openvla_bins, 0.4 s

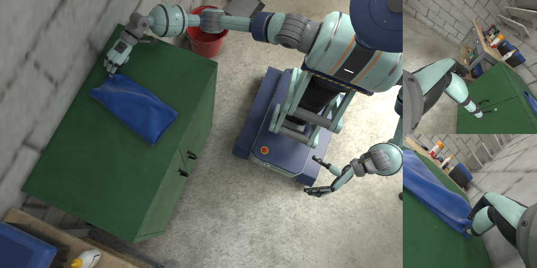R -335 -230 1237, -41 55 72, -40 60 -69, 9, tips 15 30 125, 15 65 126, 6 43 74, -10 40 66. L 387 143 1133, -88 -21 44, 26 -96 7, 96, tips 15 12 123, 21 -106 124, 4 -106 125, -13 -107 122. Camera 2058, -1 -27 -96

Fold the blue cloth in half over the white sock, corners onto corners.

129 126 129 128 128 128 0 129 137 126 130 120 126 128 128 125 128 128 125 128 128 128 128 128 128 255 128 128 128 128 128 128 128 128 128 128 128 128
